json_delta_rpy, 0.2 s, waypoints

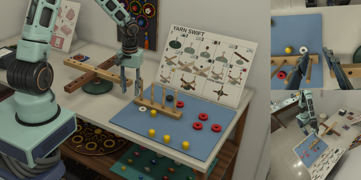R 426 -126 887, 1 0 -100, -16 99 0, 45. Base. Camera -554 -721 1610, 73 43 -54, 50 -86 0

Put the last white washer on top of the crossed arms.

{"arm": {"position": {"x": 10.6, "y": -41.5, "z": -21.5}, "rotation": {"roll": -0.1, "pitch": 0.2, "yaw": -9.1}}, "base": {"forward": -0.1, "left": 0.1, "turn_left": 0.0}}
